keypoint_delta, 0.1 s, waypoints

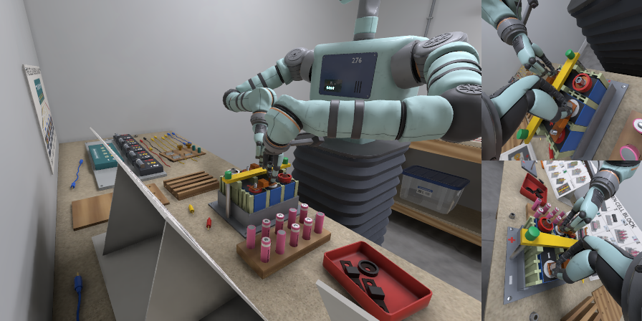R 70 256 701, 0 100 1, -17 1 -98, 1, tips 11 30 104, 13 50 105, 5 37 57. L 86 258 582, 1 100 0, 24 -1 -97, 1, tips 13 -30 104, 14 -50 105, 5 -37 57. Base. Camera 378, 1 34 94, 100 -2 0

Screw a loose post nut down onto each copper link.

R500500501503500491496500503t501504499i501497498m500500500 L500499501491501505509501496t501487495i502515494m500500498 B500500500
